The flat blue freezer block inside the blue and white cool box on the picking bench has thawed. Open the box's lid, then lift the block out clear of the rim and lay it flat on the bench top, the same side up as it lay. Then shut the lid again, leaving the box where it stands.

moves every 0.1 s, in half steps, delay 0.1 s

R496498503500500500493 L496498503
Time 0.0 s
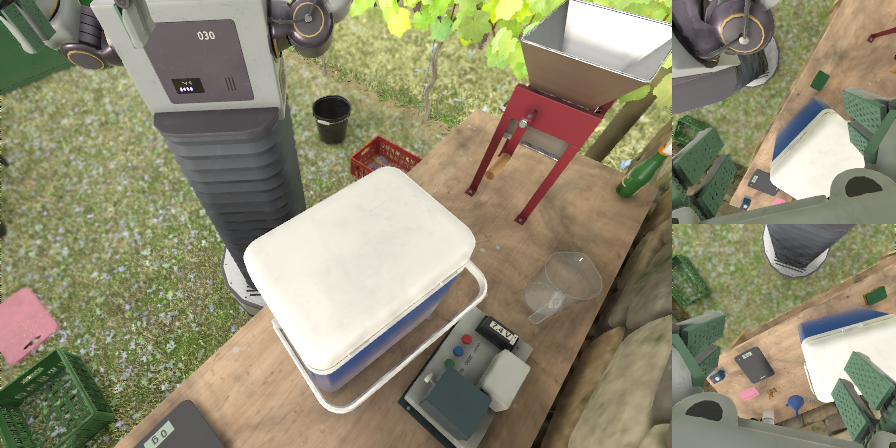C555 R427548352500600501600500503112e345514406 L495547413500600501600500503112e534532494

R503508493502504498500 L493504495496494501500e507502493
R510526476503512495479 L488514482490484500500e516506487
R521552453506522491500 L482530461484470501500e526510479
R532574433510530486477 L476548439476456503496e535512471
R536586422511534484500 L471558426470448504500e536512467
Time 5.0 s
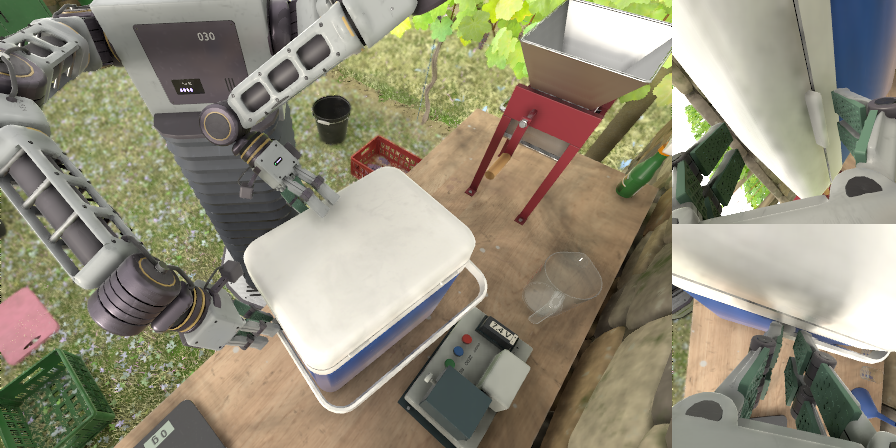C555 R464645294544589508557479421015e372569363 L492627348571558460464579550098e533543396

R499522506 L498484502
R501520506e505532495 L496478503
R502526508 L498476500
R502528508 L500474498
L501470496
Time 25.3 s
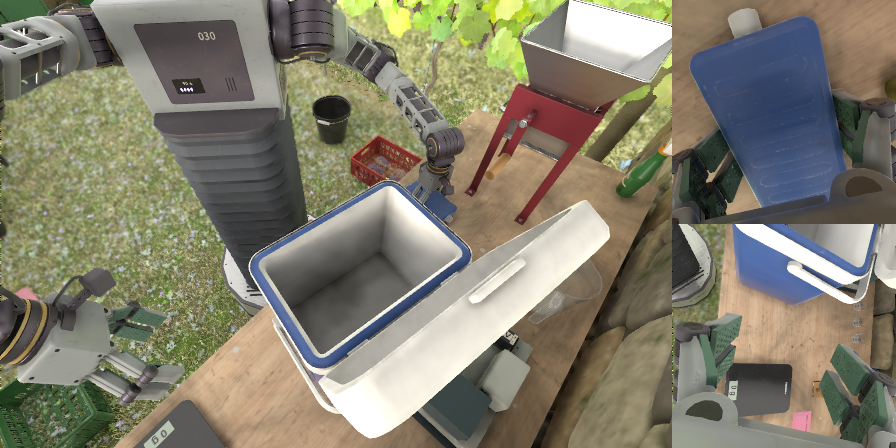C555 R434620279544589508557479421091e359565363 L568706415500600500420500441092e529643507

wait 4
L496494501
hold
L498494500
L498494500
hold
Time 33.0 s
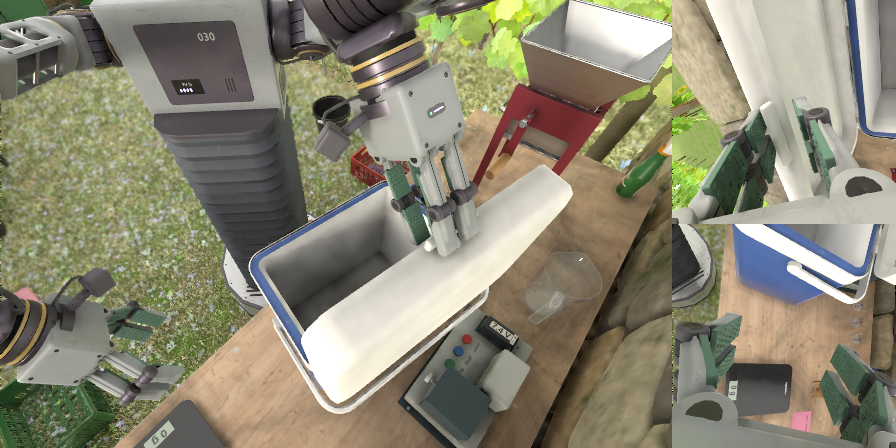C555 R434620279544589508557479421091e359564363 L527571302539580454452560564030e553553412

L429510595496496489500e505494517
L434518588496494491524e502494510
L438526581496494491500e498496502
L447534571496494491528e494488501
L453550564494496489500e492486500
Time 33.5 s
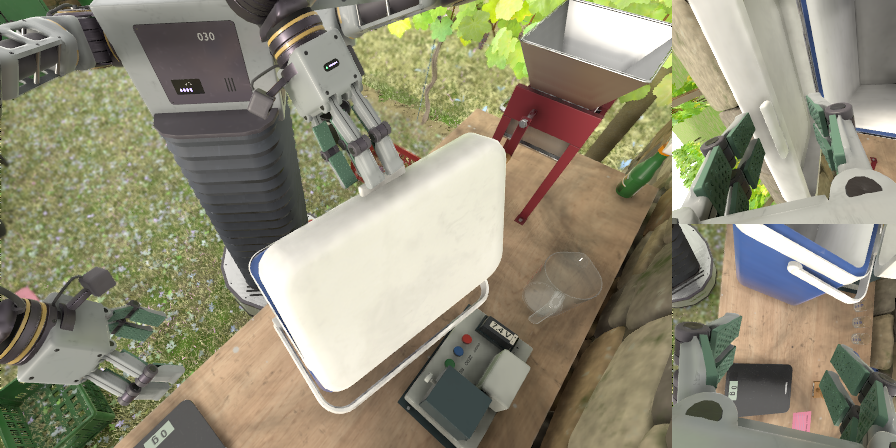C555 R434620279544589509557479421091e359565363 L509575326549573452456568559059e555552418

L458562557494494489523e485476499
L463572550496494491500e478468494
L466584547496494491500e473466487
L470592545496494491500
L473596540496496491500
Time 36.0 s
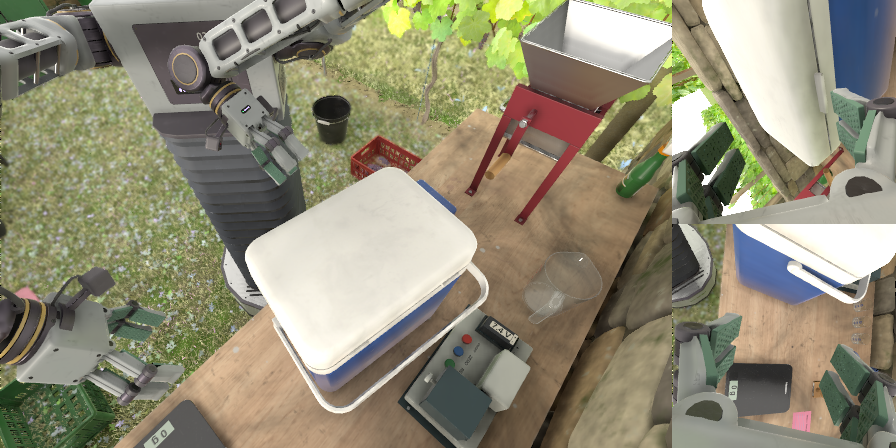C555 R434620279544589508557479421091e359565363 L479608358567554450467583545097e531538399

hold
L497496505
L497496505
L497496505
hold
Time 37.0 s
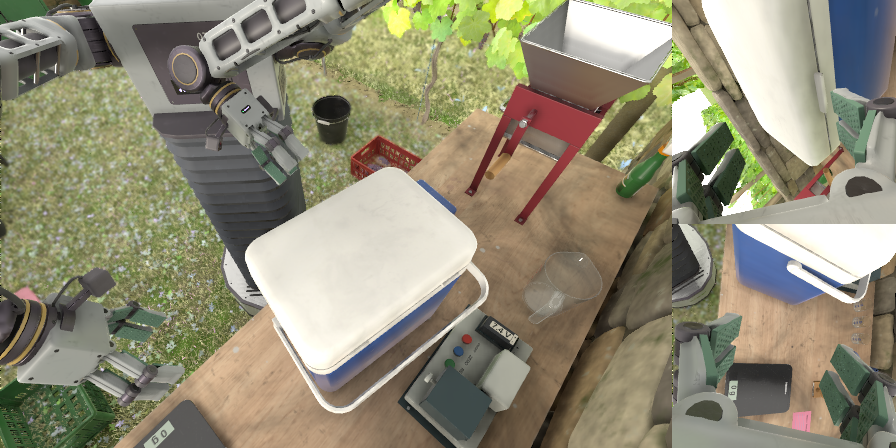C555 R434620279544589508557479421091e359565363 L479608358567554450467583545097e530538399

hold
hold
hold
hold
hold
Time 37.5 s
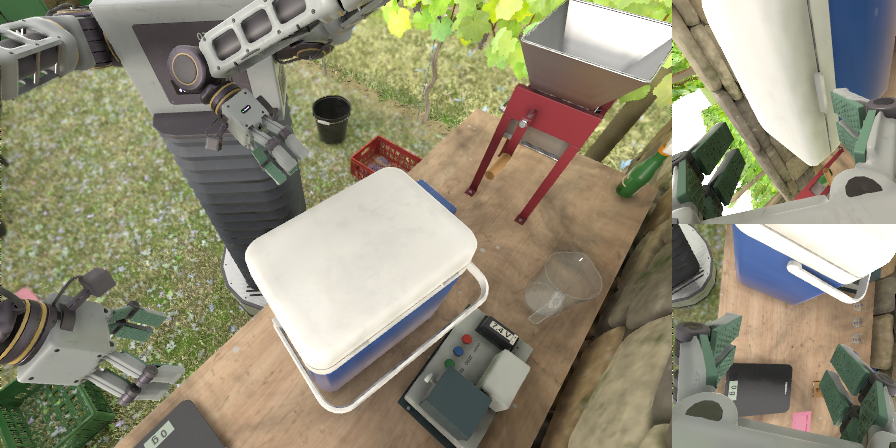C555 R434620279544589508557479421091e359564363 L479608358567554450467583545097e530538399

done
